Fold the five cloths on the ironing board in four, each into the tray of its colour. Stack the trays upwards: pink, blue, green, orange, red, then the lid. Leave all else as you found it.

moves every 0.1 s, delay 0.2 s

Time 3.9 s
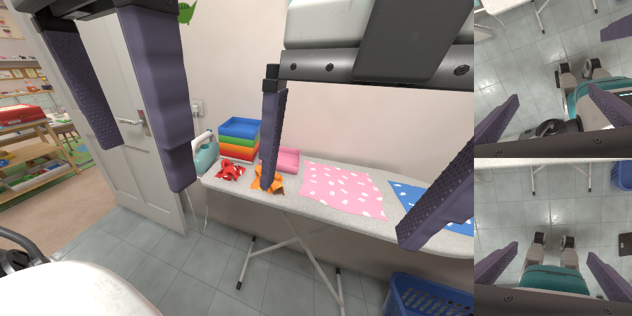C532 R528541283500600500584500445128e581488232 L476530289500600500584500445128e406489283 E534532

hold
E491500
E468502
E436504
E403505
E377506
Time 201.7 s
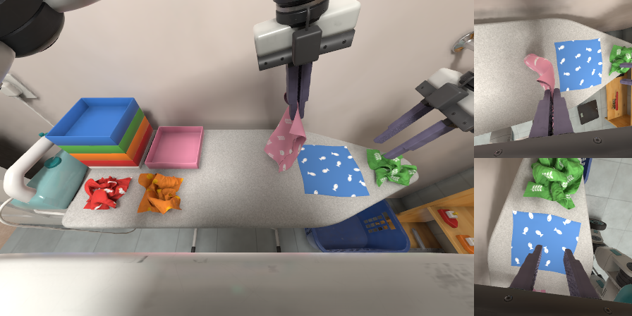C555 R599588314479598500501500400040e639531244 L533567319526596500596474500004e445513299 E500555

L483519500
L482519500
L481519500
L480520500
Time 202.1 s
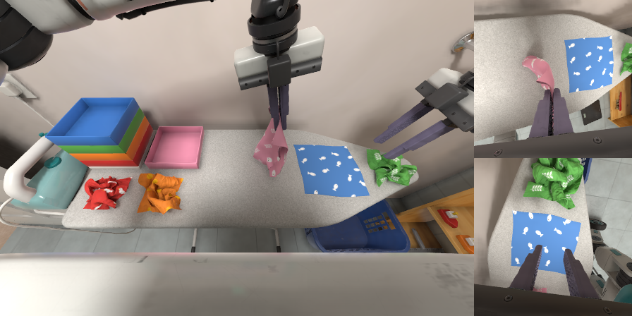C555 R599588314479598500501500400040e639531244 L527575319526596500596474500004e436517300 E500555

L480520500
L480520500e482508499
L480519499e482506498
L480519499
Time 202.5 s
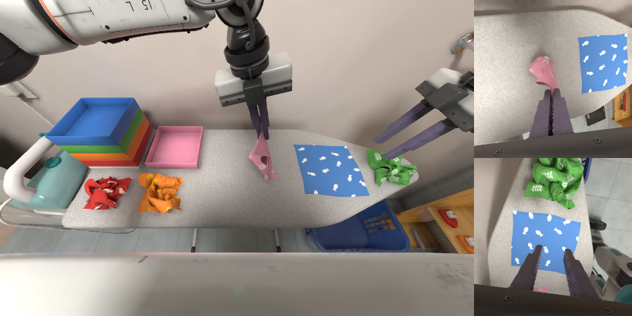C555 R599588314479598500501500400040e639531244 L517585319526597500597474500004e427522300 E500555

L480520500
L479520500
L479519500
L480518500
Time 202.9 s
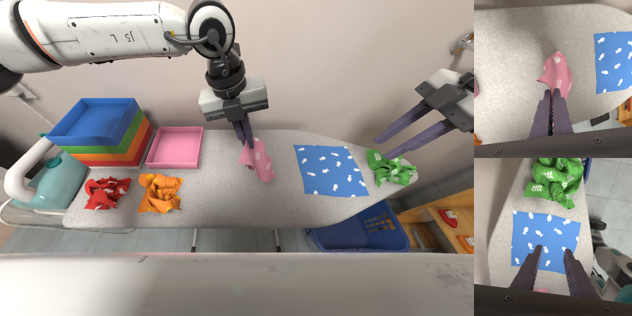C555 R599588314479598500501500400040e639531244 L508593319526596500596474500004e419526299 E500555

L480518501
L480518500
L480517500
L481517500
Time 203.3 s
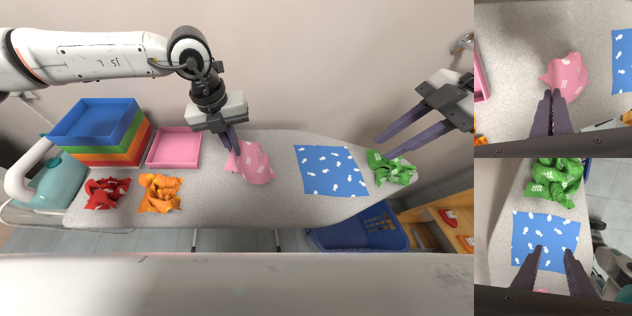C555 R599588314479598500501500400040e639531244 L499601319526596500596474500004e411531296 E500555

L482515500
L482515500
L482514500
L483513500
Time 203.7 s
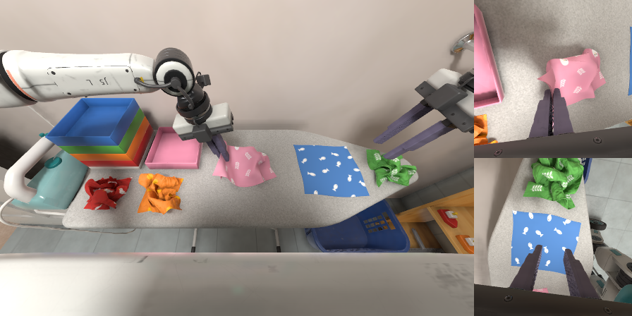C555 R599588314479598500501500400040e639531244 L492607319526596500596474500004e404535293 E500555

L485513500
L486511500e491503494
L491506500e494499496
L497502500
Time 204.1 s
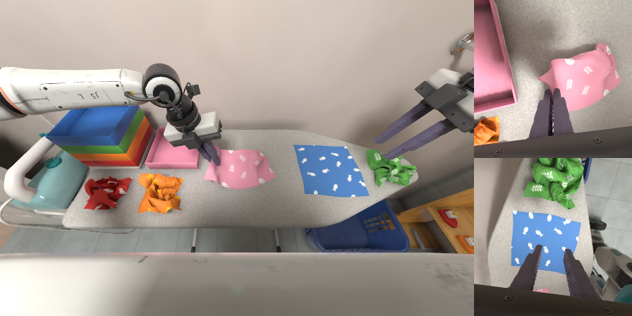C555 R599588314479598500501500400040e639531244 L484614319526597500597474500004e399537290 E500555

hold
hold
hold
R487501504500500500496
R475502509500500500492
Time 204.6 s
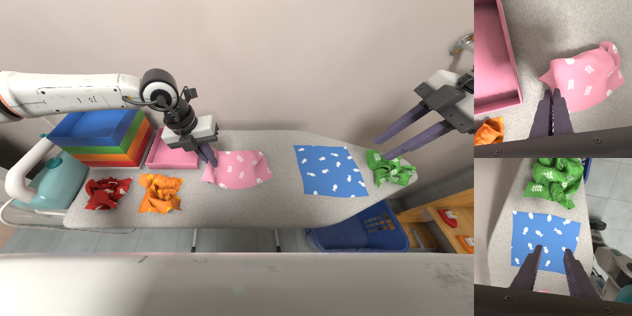C555 R598589315479598500500500400040e639531244 L484614319526597500597474500004e398537290 E500555

R467502512
R465503512500500500487e490485522
R463505512e487486526
R461505512500500501494e486489527
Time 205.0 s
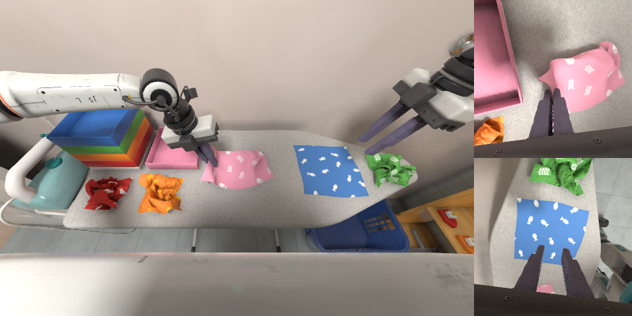C555 R584590319480598500501500400027e635526253 L484614319526597500597474500004e398537290 E500555

R459507510
R459508509500501501495
R459508507
R459509506501500500496
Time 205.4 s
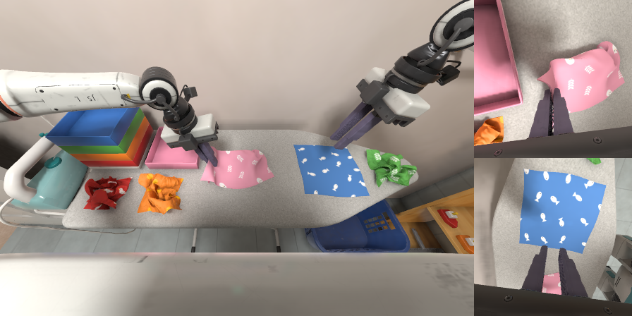C555 R568592323480598499500499400016e629521265 L484613319526597500597474500004e398537290 E500555

R460511505e480492524
R461512504500500501497
R463512504500500501500
R465513503
